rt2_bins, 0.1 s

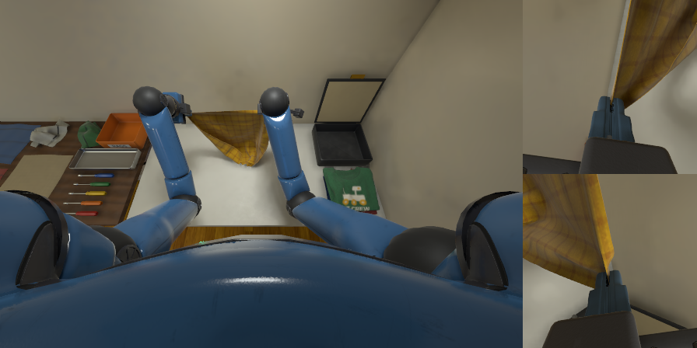R 611 -32 303, 64 0 -77, 77 0 64, 2. L 612 289 303, 64 -1 -77, -77 0 -64, 2. Base. Head 0 63. Camera 94 0 796, 46 0 -89, 0 -100 0

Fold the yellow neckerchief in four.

0 128 128 140 128 118 127 255 128 128 140 128 120 128 246 128 128 128 128 128
